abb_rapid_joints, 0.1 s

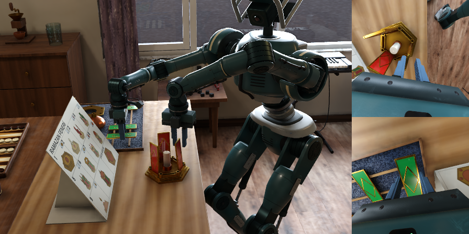R joints 62 43 -58 79 -110 95 62, 535 -287 55, 0 5 -100, 54 84 4, 45. L joints 119 9 -129 89 -57 62 98, 471 37 135, 0 1 -100, -60 80 0, 24. Torso joints 345. Base. Camera 1232 1194 880, -49 -76 -42, -83 56 -3
T_ROB_R: MoveAbsJ [61.8,42.8,-58.5,79.0,-109.7,95.4,62.1], vmax, fine, tool0;
T_ROB_R: g_MoveTo 44.7;
T_ROB_L: MoveAbsJ [118.7,9.2,-128.6,89.0,-56.9,61.7,98.2], vmax, fine, tool0;
T_ROB_L: g_MoveTo 24.1;
Set_torso [344.7];
Set_base [0.0,0.0,0.0];

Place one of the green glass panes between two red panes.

T_ROB_R: MoveAbsJ [59.0,45.9,-52.6,83.2,-101.8,94.1,69.1], vmax, fine, tool0;
T_ROB_R: g_MoveTo 35.1;
T_ROB_L: MoveAbsJ [120.6,9.9,-127.2,89.0,-55.7,64.0,97.4], vmax, fine, tool0;
